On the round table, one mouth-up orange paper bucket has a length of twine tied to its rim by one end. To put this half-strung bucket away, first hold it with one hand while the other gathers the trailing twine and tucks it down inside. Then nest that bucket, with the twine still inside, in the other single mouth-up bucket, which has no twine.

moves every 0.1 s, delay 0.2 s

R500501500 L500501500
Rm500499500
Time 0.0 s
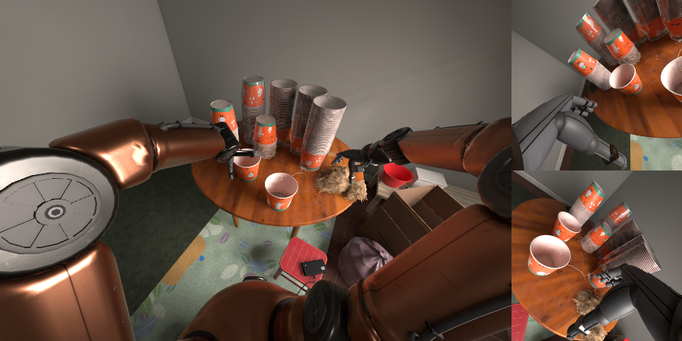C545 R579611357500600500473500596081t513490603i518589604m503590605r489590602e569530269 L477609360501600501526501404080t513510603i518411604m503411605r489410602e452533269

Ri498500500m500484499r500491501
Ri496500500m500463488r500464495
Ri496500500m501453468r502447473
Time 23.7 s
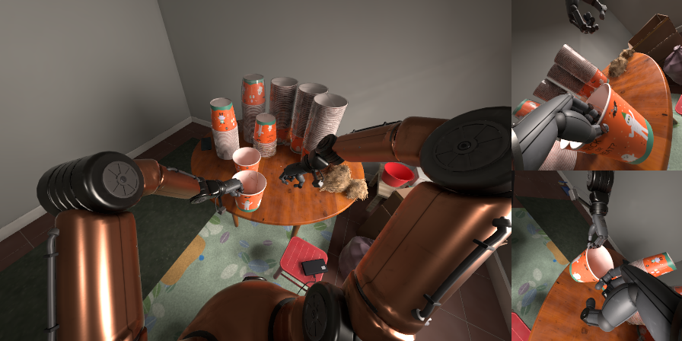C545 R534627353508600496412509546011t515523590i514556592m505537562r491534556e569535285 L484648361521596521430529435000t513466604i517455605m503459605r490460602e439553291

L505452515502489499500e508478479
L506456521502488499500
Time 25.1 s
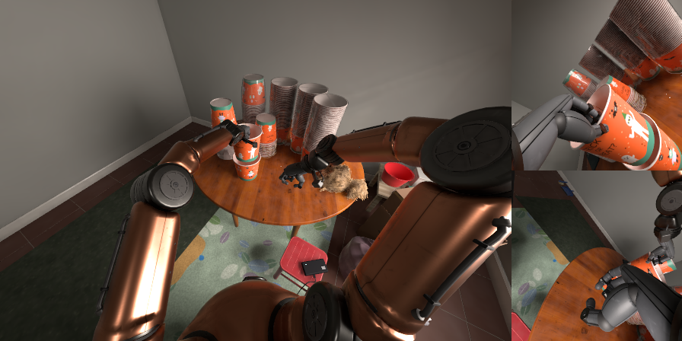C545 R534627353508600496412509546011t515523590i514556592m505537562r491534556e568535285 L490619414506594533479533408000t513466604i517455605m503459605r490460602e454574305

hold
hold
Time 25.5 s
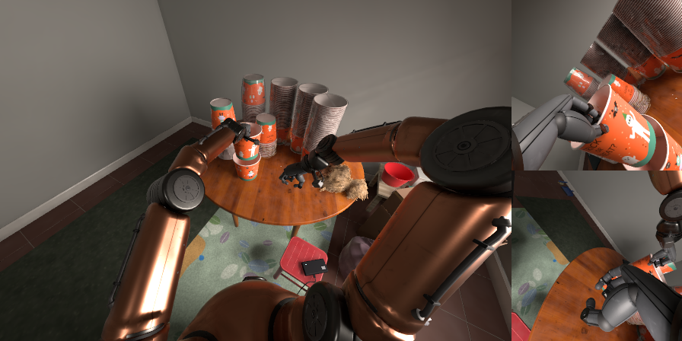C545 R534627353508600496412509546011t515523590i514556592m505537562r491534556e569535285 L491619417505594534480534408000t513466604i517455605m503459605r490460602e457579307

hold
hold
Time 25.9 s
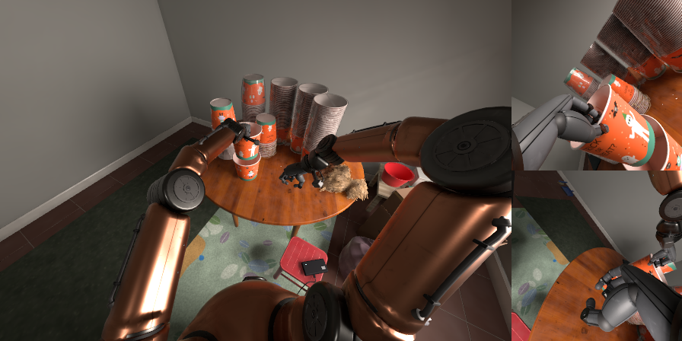C545 R534627353508600496412509546011t515523590i514556592m505537562r491534556e568535285 L491619417505594534480534408000t513466604i517455605m503459605r490460602e457579307

hold
hold
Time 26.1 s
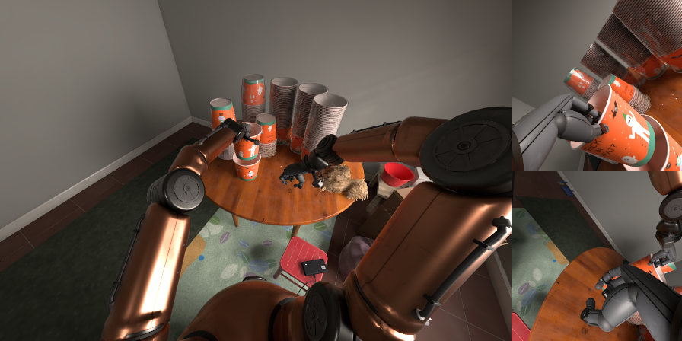C545 R534627353508600496412509546011t515523590i514556592m505537562r491534556e568535285 L491619417505594534480534408000t513466604i517455605m503459605r490460602e457579307

L498507499503499502500
L497515499505499503500
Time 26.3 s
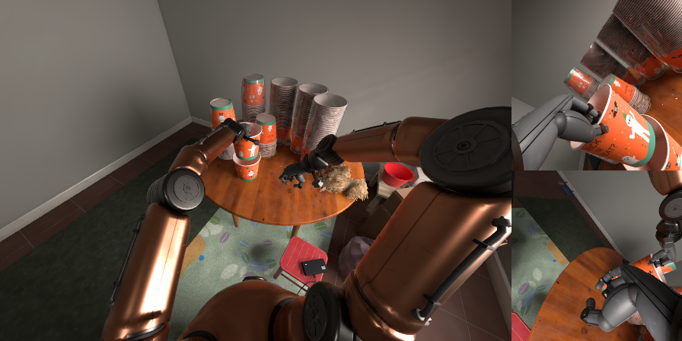C545 R534627353508600496412509546011t515523590i514556592m505537562r491534556e568535285 L491619417505594534480534408000t513466604i517455605m503459605r490460602e457579307

L497524498505500503500
L497530499504500502500
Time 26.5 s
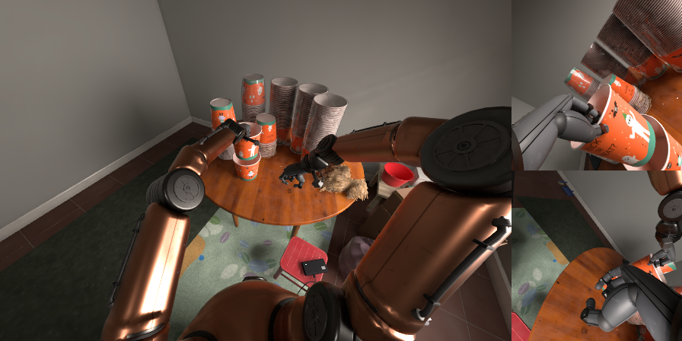C545 R534627353508600496412509546011t515523590i514556592m505537562r491534556e569535285 L490620417503593535480535409000t513466604i517455605m503459605r490460602e457578306

L499534500
L500536500
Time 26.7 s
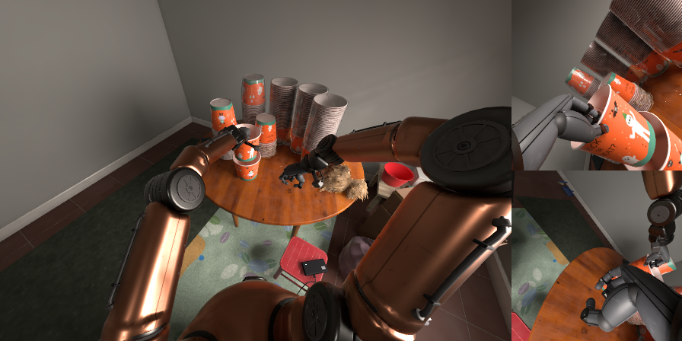C545 R534627353508600496412509546011t515523590i514556592m505537562r491534556e568535285 L490625417501592539479538410000t513466604i517455605m503459605r490460602e458577306

L499536500
L499535500501499500500
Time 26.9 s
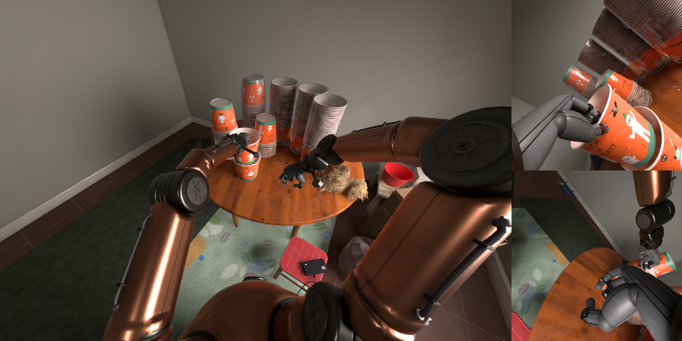C545 R534627353508600496412509546011t515523590i514556592m505537562r491534556e568535285 L489632417501592540479539411000t513466604i517455605m503459605r490460602e460578306

L499533500
L500528500
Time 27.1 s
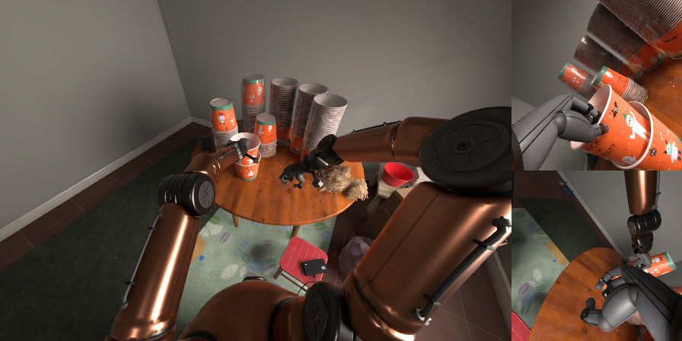C545 R534627353508600496412509546011t515523590i514556592m505537562r491534556e568535285 L489640417501592540479539410000t513466604i517455605m503459605r490460602e464581307

L498523500
L499518501
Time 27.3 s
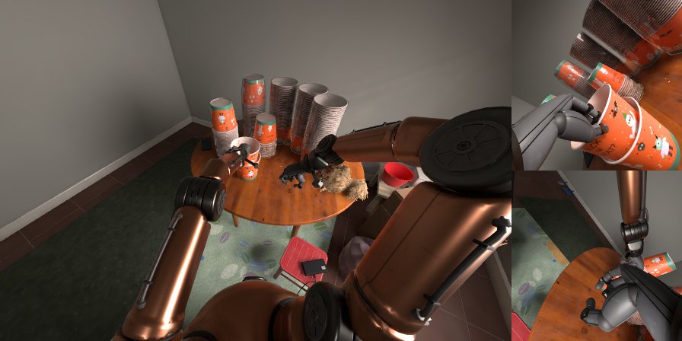C545 R534627353508600496412509546011t515523590i514556592m505537562r491534556e568535285 L490648417501592540479539410000t513466604i517455605m503459605r490460602e471585307

L499515500
L499513500
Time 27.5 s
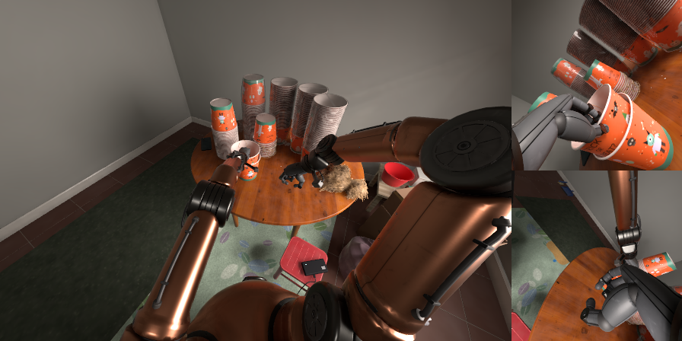C545 R534627353508600496412509546011t515523590i514556592m505537562r491534556e568535285 L490653417501592540479539410000t513466604i517455605m503459605r490460602e475590307

L500508500
hold
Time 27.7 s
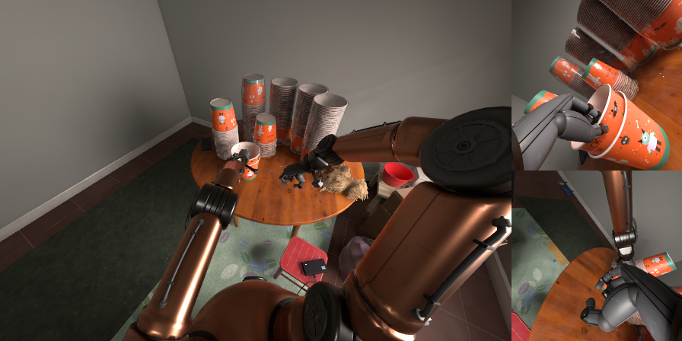C545 R534627353508600496412509546011t515523590i514556592m505537562r491534556e568535285 L490655417501592540479539410000t513466604i517455605m503459605r490460602e477593307

hold
hold
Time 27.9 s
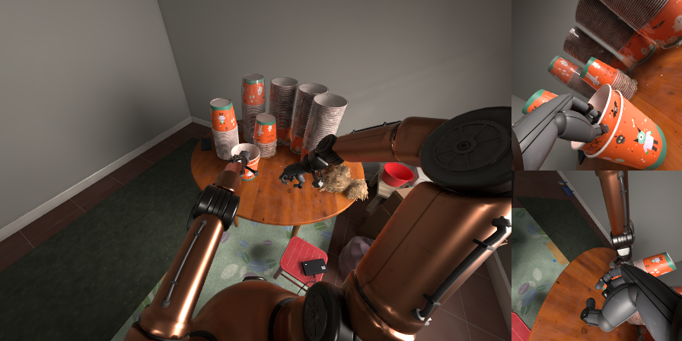C545 R534627353508600496412509546011t515523590i514556592m505537562r491534556e568535285 L490658417501592540479539411000t513466604i517455605m503459605r490460602e477594307

Lt499494498i500505499r500501499
Lt500498499i500502499m500501499r500501500
Lt500501500i500499500m500499500r500499500
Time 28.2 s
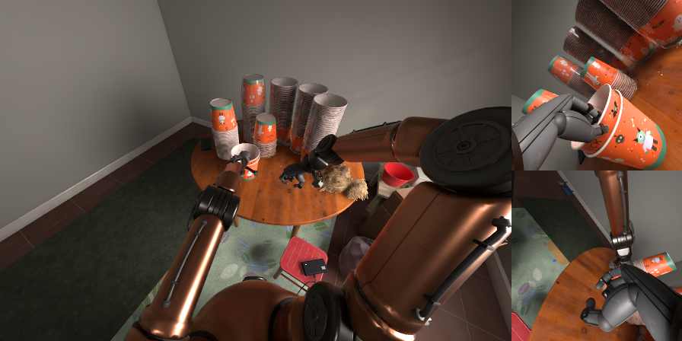C545 R534627353508600496412509546011t515523590i514556592m505537562r491534556e568535285 L490658417501592540479539411000t513466604i517455605m503459605r490460602e477594307

Lt500503500i500497500m500497500r500497500
Lt500505500i500495500m500495500r500495500
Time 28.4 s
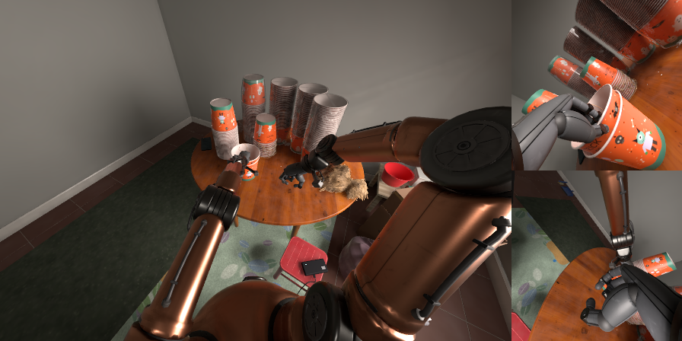C545 R534627353508600496412509546011t515523590i514556592m505537562r491534556e568535285 L490658417501592540479539410000t513467605i518455605m503459605r490460603e477594307

Lt500513500i500486500m500486501r500487500
Lt500511500i500490500m500488500
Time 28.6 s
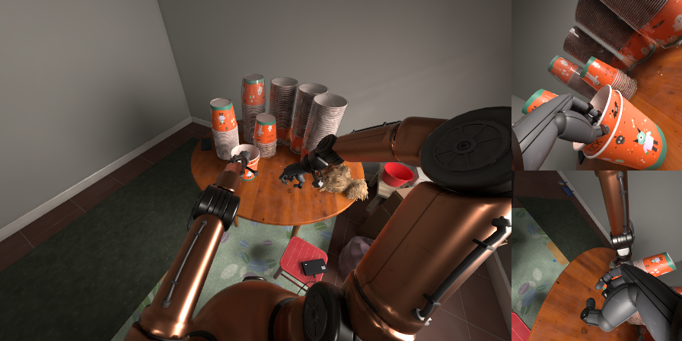C545 R534627353508600496412509546011t515523590i514556592m505537562r491534556e568535285 L490658417501592540479539410001t513469605i518453605m503457605r490458602e477594307

Lt499507500i500494500m500490500r500493499
Lr500494500
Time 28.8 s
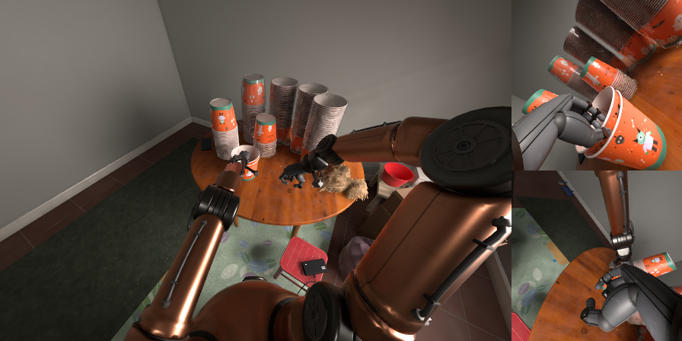C545 R534627353508600496412509546011t515523590i514556592m505537562r491534556e568535285 L490658417501592540479539411015t513475605i518445605m503449605r490451602e477594307

Lt500499500
hold
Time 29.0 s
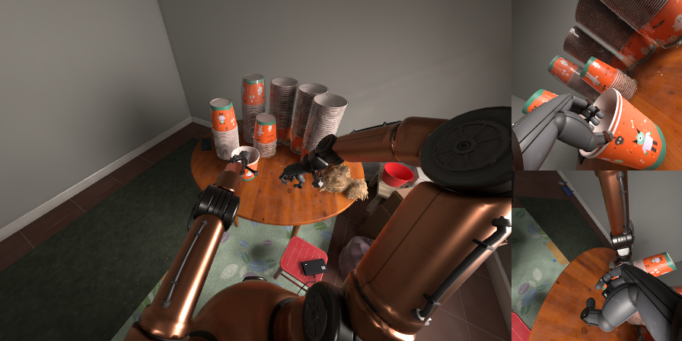C545 R534627353508600496412509546011t515523590i514556592m505537562r491534556e568535285 L490658417501592540479539411024t513479605i518442605m503444605r490447602e477594307

L500494499
L500486499r500499500
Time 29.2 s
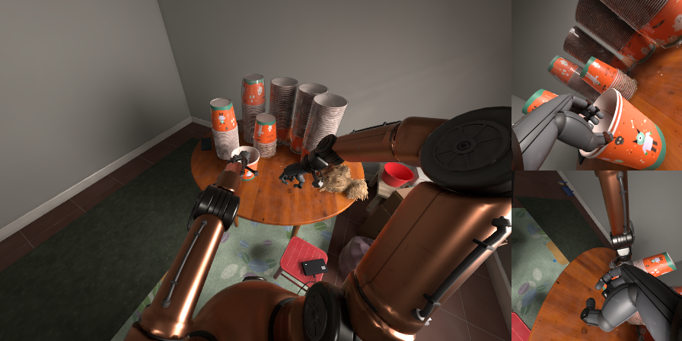C545 R534627353508600496412509546011t515523590i514556592m505537562r491534556e568535285 L490658417501592540479539411024t513479605i518442605m503443605r490444602e477594307

L500476499
L499471497
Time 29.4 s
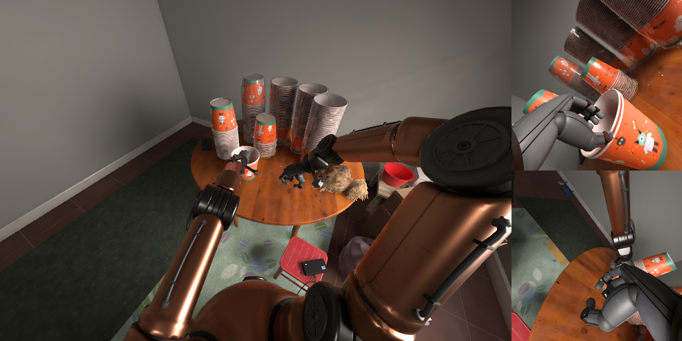C545 R534627353508600496412509546011t515523590i514556592m505537562r491534556e568535285 L490656417500592540479539410023t513478605i518442605m503443605r490443602e477593307

L496474493
L493479488
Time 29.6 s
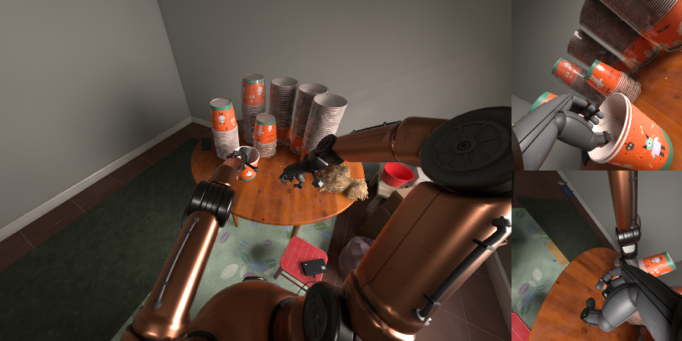C545 R534627353508600496412509546011t515523590i514556592m505537562r491534556e568535285 L489650417501591540479540411023t513478605i518442605m503443605r490443602e475589307

L490482486
L487483481
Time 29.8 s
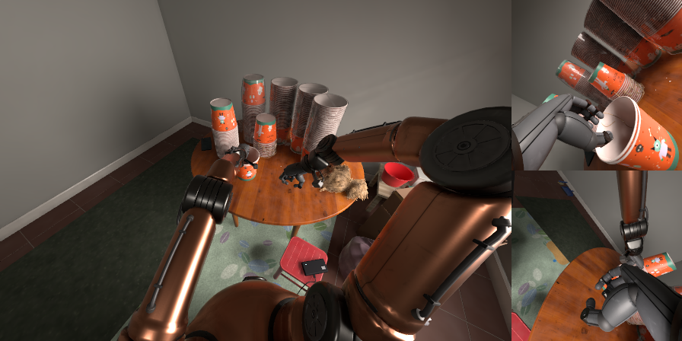C545 R534627353508600496412509546011t515523590i514556592m505537562r491534556e569535285 L488645415501592540479539411023t513478605i518442605m503443605r490442602e475583305

L480484470
L475483463
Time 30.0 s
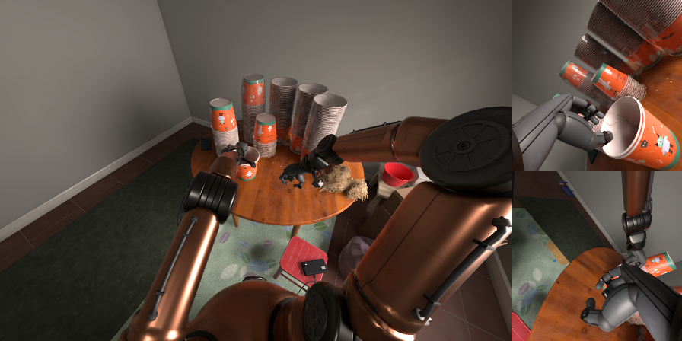C545 R534627353507600496412509546011t515523590i514556592m505537562r491534556e568535285 L486640412501592540479540411023t513478605i518442605m503443605r490442602e477577303

L475484463e510467478
L478488468e505473482
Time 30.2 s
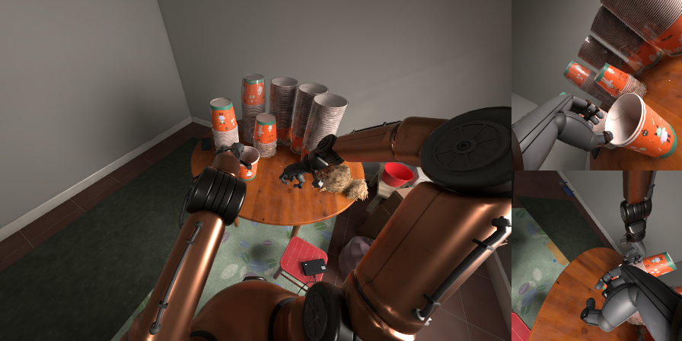C545 R534627353508600496412509546011t515523590i514556592m505537562r491534556e568535285 L481636405501591541479540411023t513478605i518442605m503443605r490442602e482571299

L484492477e501480487
L490496486e499487491
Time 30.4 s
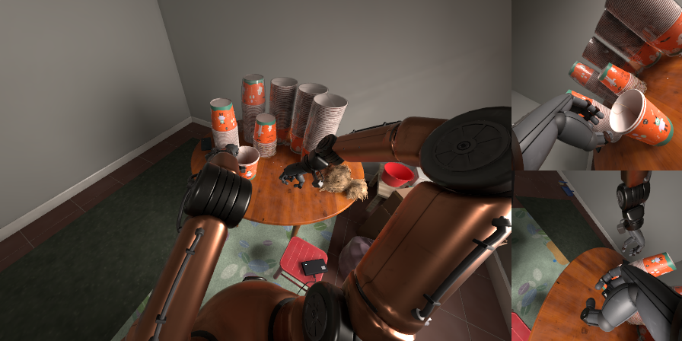C545 R534627353508600496412509546011t515523590i514556592m505537562r491534556e568535285 L476633398501591541479540411023t513478605i518442605m503443605r490442602e484564294

L496499493e498493495
Le499497498
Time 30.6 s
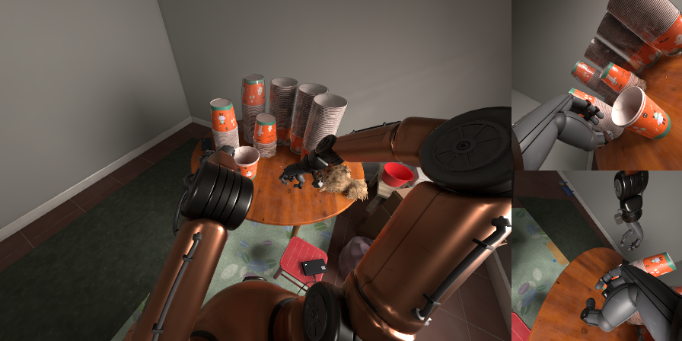C545 R534627353508600496412509546011t515523590i514556592m505537562r491534556e569535285 L473631393500591541479540411023t513478605i518442605m503443605r490442602e485560291

hold
hold
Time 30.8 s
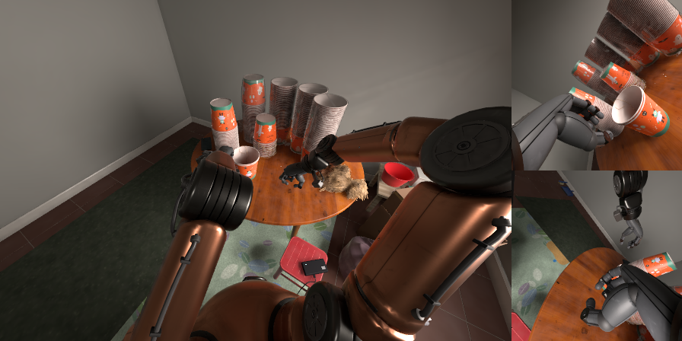C545 R534627353508600496412509546011t515523590i514556592m505537562r491534556e569535285 L472630392500591540479540411023t513478605i518442605m503443605r490442602e485558290

hold
hold
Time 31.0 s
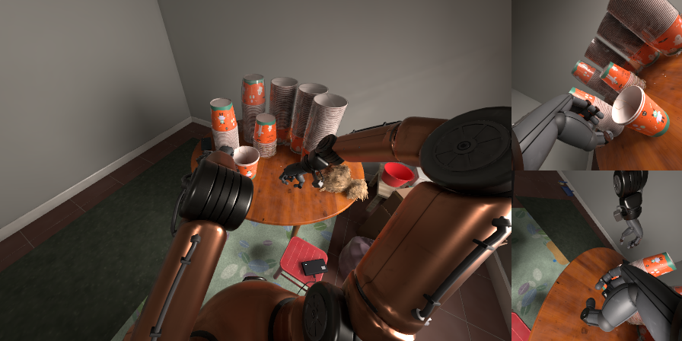C545 R534627353508600496412509546011t515523590i514556592m505537562r491534556e568535285 L472630392500591540479540411023t513478605i518442605m503443605r490442602e485558290

hold
hold
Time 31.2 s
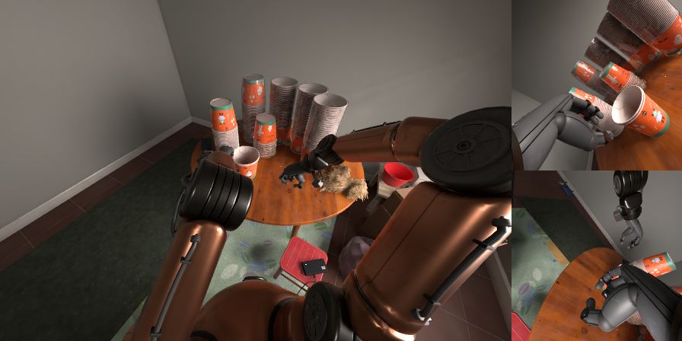C545 R534627353508600496412509546011t515523590i514556592m505537562r491534556e568535285 L472631392500592540479539411023t513478605i518442605m503443605r490442602e485558290

hold
hold
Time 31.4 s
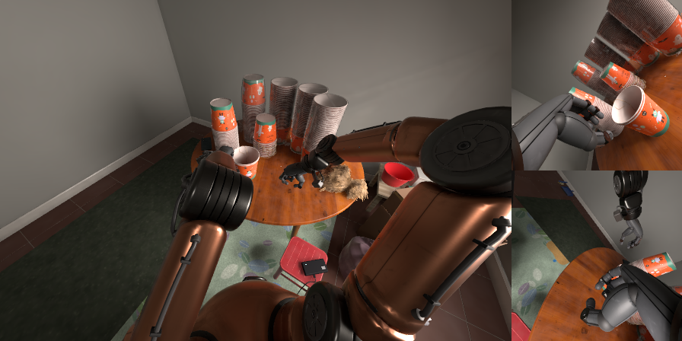C545 R534627353508600496412509546011t515523590i514556592m505537562r491534556e568535285 L472631392500592540479539411023t513478605i518442605m503443605r490442602e485558290

hold
hold
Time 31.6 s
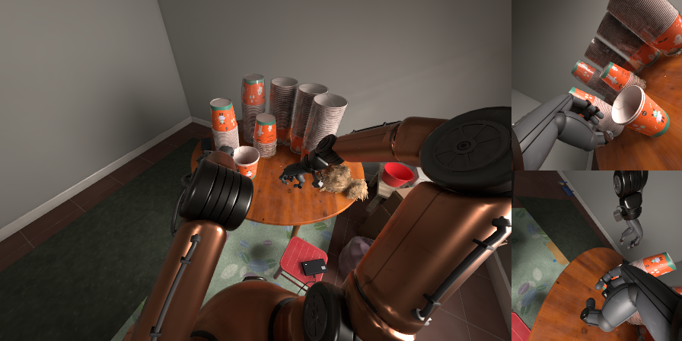C545 R534627353508600496412509546011t515523590i514556592m505537562r491534556e568535285 L472631392500592540479539411023t513478605i518442605m503443605r490442602e485558290

done
